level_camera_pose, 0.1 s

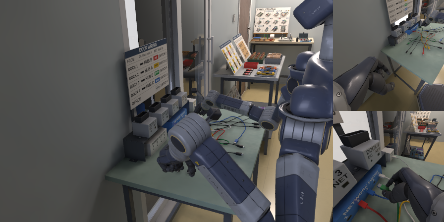R 121 647 1479, -56 81 19, 32 0 95, 2, tips 19 35 124, 17 58 125, 7 45 63, -10 43 56, -22 41 51. L 30 441 638, 29 93 24, 64 0 -77, 14, tips 15 -26 124, 16 -68 126, 6 -43 74, -10 -41 66, -21 -39 59. Base. Camera 714, -2 38 92, 100 6 0
R530662620444581519532500595002t500500500i500500500m500500500r500500500l500500500 L507610410529593524564500423014t500500500i500500500m500500500r500500500l500500500 B500500500

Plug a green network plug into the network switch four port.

R529668625445580524539500592000t500527488i504475488r500500499
